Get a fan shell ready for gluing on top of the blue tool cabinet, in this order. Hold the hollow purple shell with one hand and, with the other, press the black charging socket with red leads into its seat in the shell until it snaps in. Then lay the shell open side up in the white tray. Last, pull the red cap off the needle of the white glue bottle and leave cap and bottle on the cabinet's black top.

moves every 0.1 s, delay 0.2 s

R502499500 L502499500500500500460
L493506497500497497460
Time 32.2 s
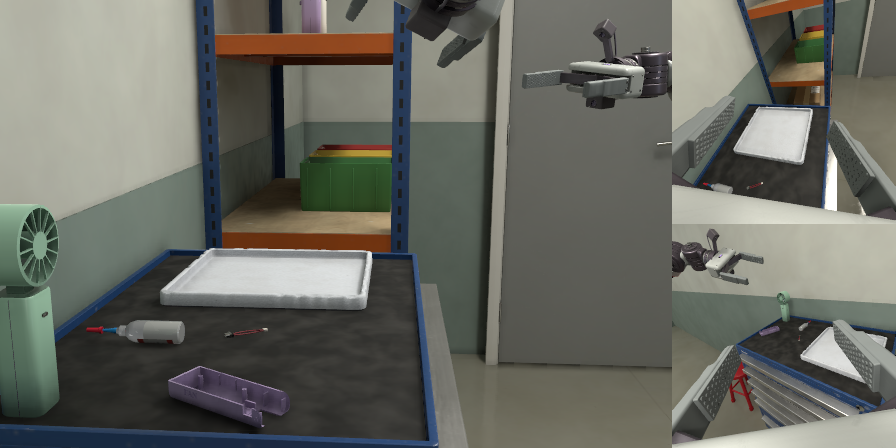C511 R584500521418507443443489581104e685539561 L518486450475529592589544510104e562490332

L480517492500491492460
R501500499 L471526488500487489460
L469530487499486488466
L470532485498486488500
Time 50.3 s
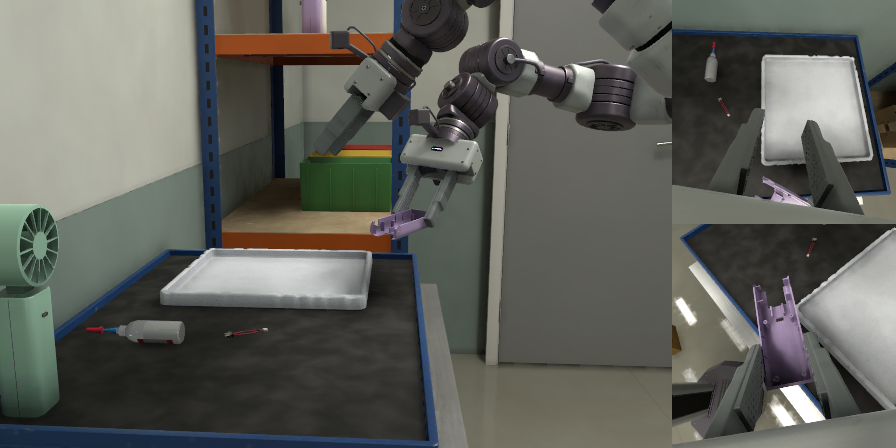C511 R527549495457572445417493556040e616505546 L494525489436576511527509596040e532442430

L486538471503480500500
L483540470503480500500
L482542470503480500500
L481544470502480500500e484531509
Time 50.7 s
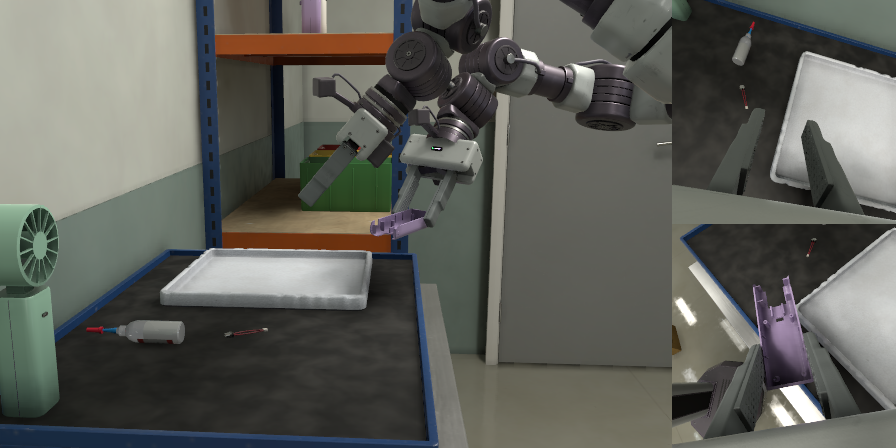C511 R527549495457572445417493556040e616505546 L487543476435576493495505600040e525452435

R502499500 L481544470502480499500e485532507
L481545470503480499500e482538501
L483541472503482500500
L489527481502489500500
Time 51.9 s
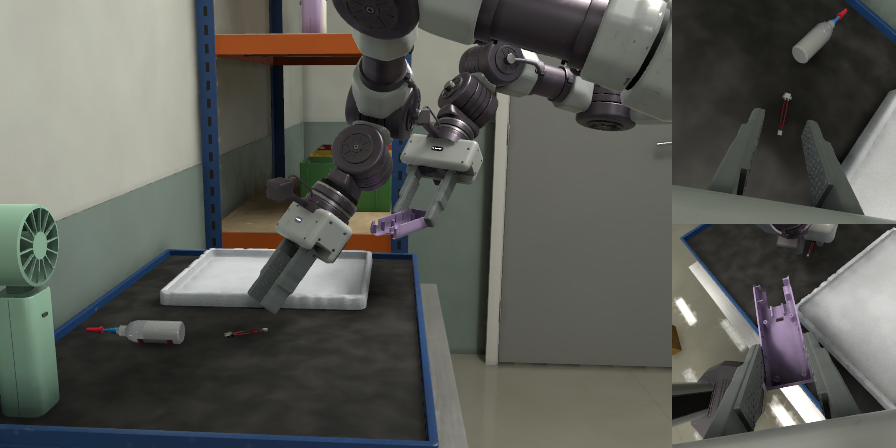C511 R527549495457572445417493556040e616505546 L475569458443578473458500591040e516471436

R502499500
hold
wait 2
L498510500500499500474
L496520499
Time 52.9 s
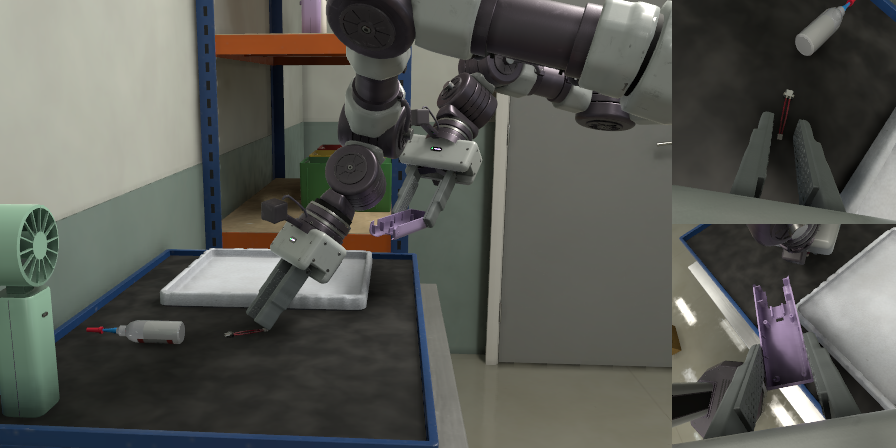C511 R527549495457572445417493556040e616505546 L474576458443578473457500590018e515476438

hold
hold
L502500500500500500486
hold
hold
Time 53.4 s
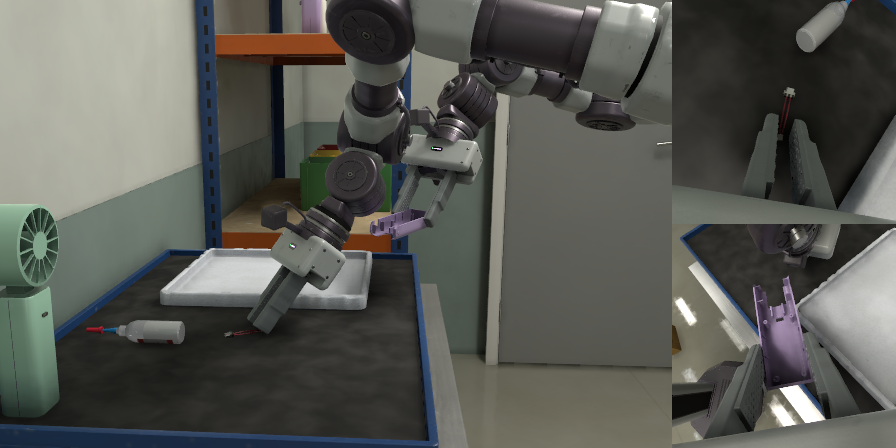C511 R527549495457572445417493556040e616505546 L473577458443578473457500590014e514478438

hold
hold
L502499499
hold
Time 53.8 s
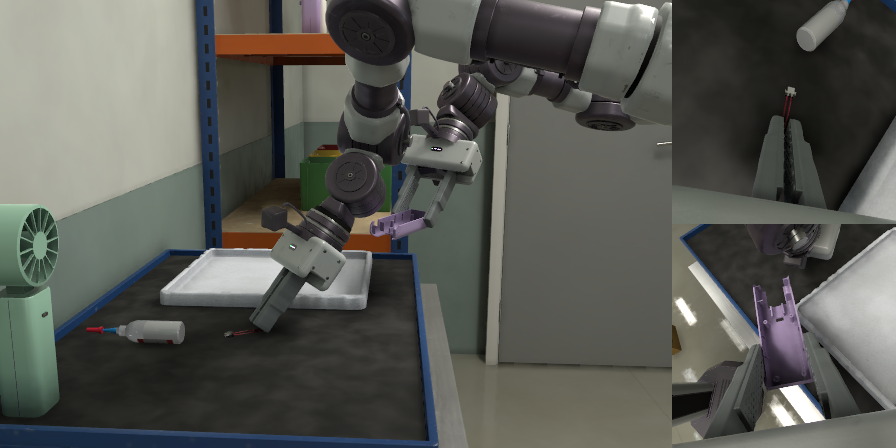C511 R527549495457572445417493556040e616505546 L473578458443578473457500590004e514478438

hold
hold
R499506520501497500500 L503481501
R496513537502494499500 L504464501500501500500
R497509532 L506464504500505500500
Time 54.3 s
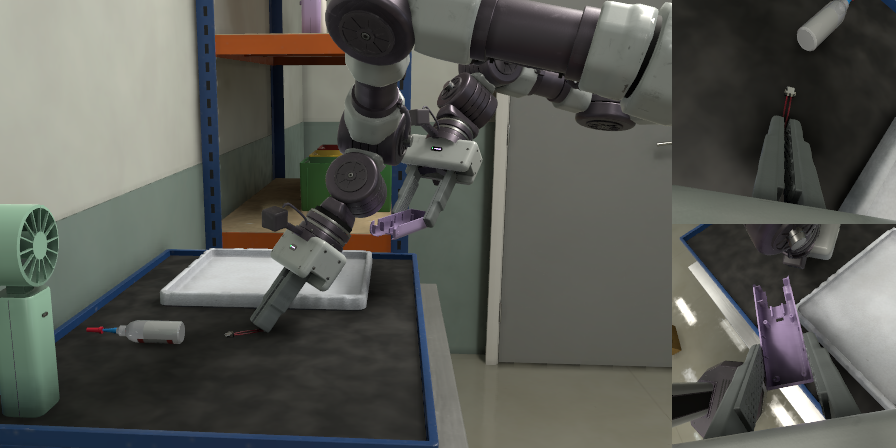C511 R527549495458572445417493555040e616504546 L474577458443578473457500590004e515476438

L507476504499511500500
L507485505499516500500e502487487
R503499498501500500500 L506489506499518500500
L506492506500519500500
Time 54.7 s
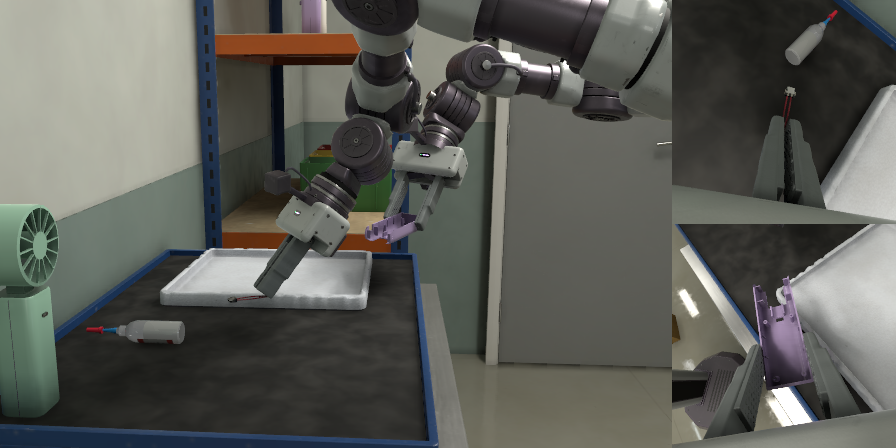C511 R525553506461573444414493551040e614501545 L475566460441578477464500593004e516470433

R502500500 L507493507500520499500e495502473
L508493507500520499500e493507469
L508493508500520500500e494509470
L509493508500520501500e494512469
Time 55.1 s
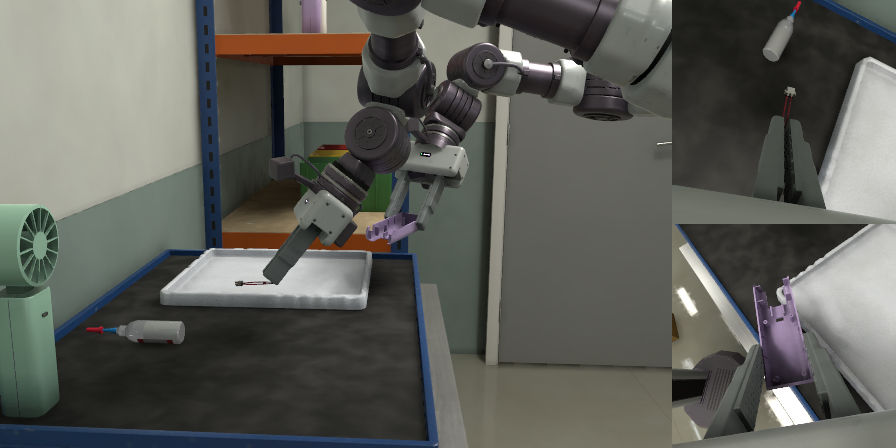C511 R525553506461574445414493551040e614501545 L477562463438578495494501600004e515467421

L510494507499520500500e494516467
L511494507499520500500e495516467
L511494507500519500500e497517467
L510493508500519500500e498520466
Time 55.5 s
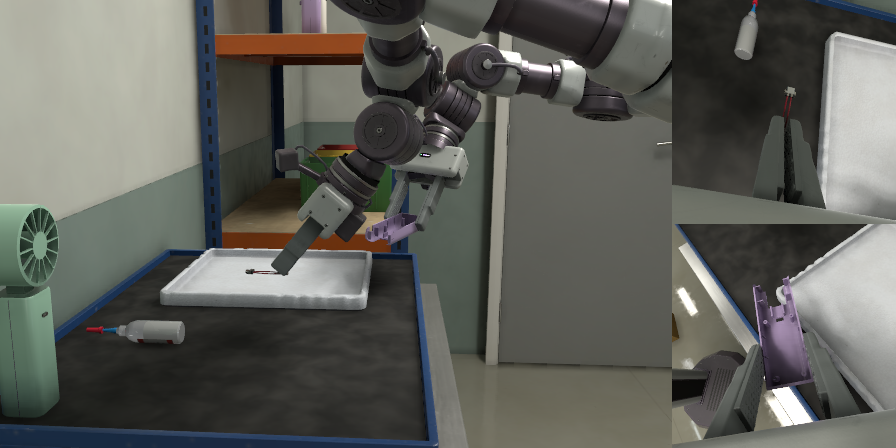C511 R525553506461574445414493551040e614501545 L480560466438578510519502598004e513471410

L511493507500520500500e499524465
L511493507500520500500e501521467
L511494507500520501500
L512494507500520501500
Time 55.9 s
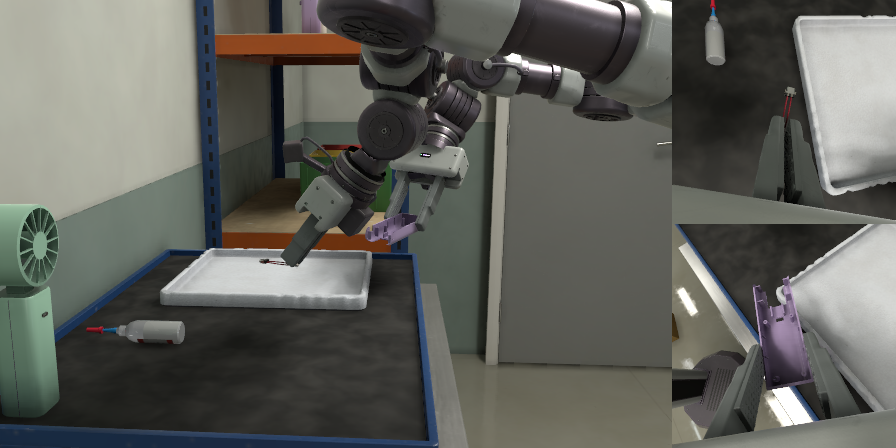C511 R525553506461574445414493551040e614501545 L484558469443578526545503589004e512478396

L512493507500520500500
L513493507500520500500
L512493506499520500500
L513493506499520501500
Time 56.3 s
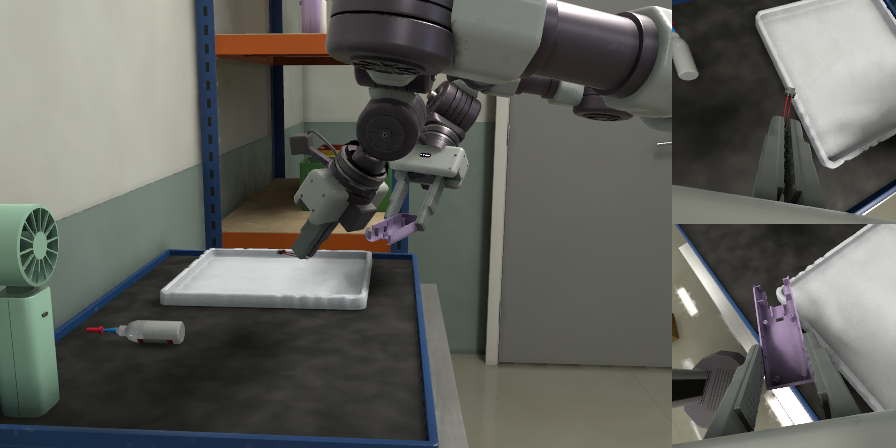C511 R525553506461574445414493551040e615501545 L488556472452578540568503573004e514484385

L513493506500520500500
L513493506500520500500
L512494505500520500500
L513494505500520501500
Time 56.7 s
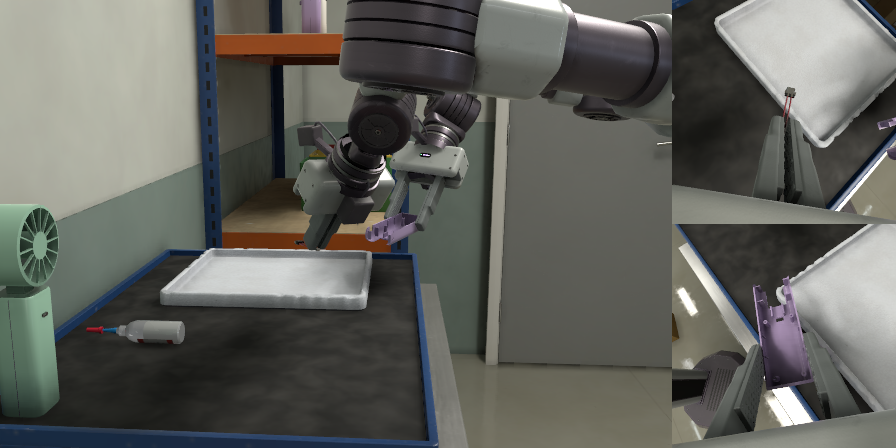C511 R525553506461574445414493551040e614501545 L492553474465578551586504551004e517488377

L513494505500520501500
L513493505500520500500
L514493505500520500500
L514493504500520501500
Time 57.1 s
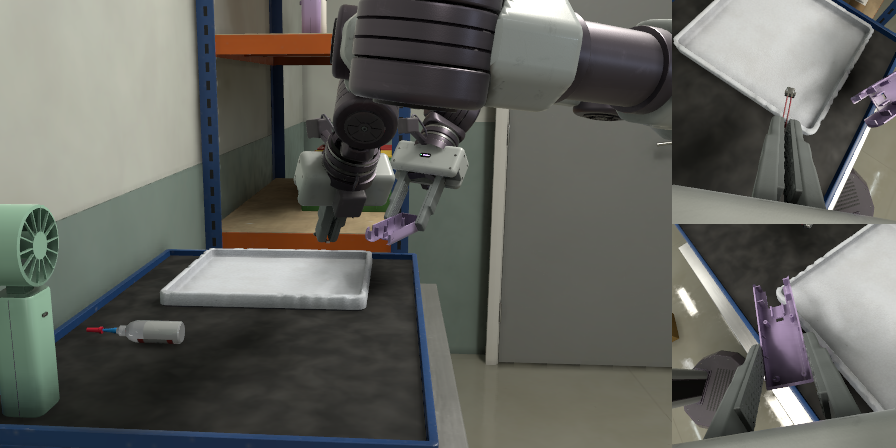C511 R525553506461574445414493551040e614501545 L497551476480578559597505525004e518490374

L514493504500520501500
L513494503500519500500e498491508
L513494503500519500500e497491510
L513494503500520501500e496492512
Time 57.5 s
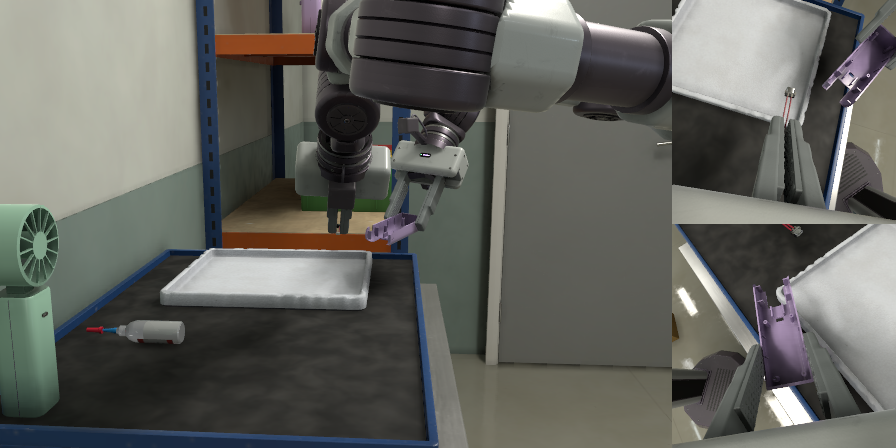C511 R525553506461574445414493551040e615501545 L502549478497578562600506497004e518490374

L513496503500520501500
L512496504500519500500
L512497504500519500500
L513498506500516500500
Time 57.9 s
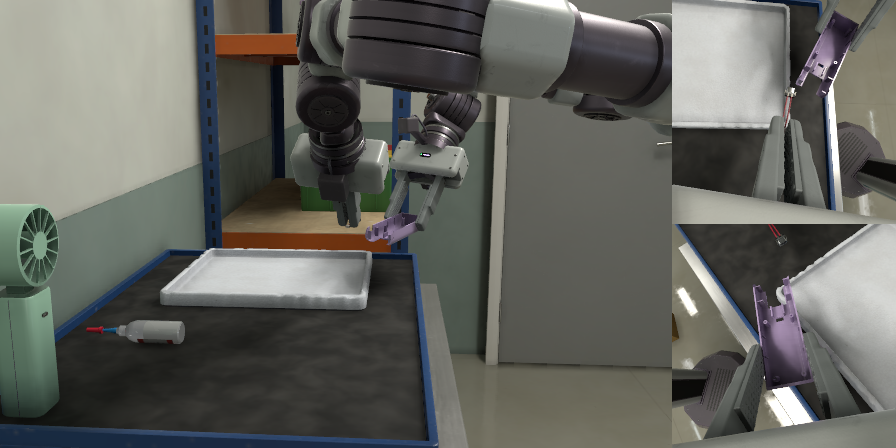C511 R525553506461574445414493551040e615501545 L507547480516578560594507466004e516486378

L513501508500512501500
L514505512
L513509515500502500500
L513512517
